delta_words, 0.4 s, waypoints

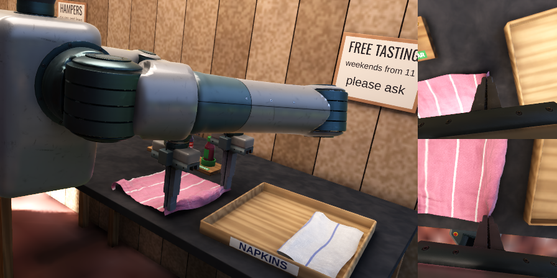R -47 464 922, 0 100 0, 76 0 -65, 2. L 109 465 1104, 1 100 0, 76 0 -65, 2. Base. Camera 501, 3 28 96, 99 -12 0

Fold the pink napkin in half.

R left 3 up 117 away 2 tipaway 0 open 1 L left 1 up 118 away 2 cw 1 close 2 B500500500
